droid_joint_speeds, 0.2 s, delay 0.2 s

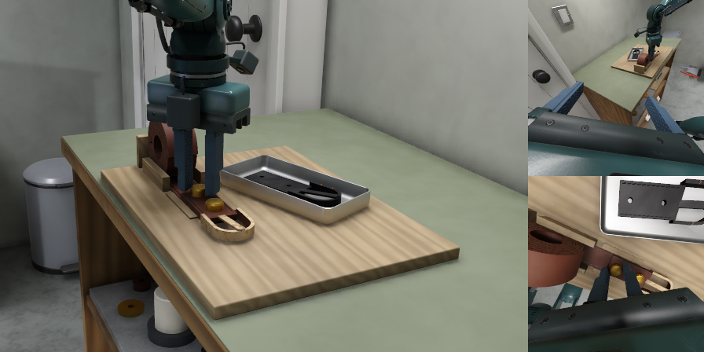R joints -47 116 40 117 -79 74 -164, 391 -319 42, 1 -1 -100, 47 -88 1, 26. L joints 19 40 17 144 -88 80 -27, 352 161 217, 49 -80 -33, -85 -36 -38, 110. Torso joints 345. Base. Camera -15 -941 329, 59 73 -35, 78 -62 4

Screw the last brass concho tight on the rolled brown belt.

[0.00, 0.00, 0.00, 0.01, 0.00, 0.00, 0.01, 0.90, 0.00, 0.00, 0.00, 0.00, 0.00, 0.00, 0.00, 0.00, 0.000, 0.000, 0.000, 0.00]
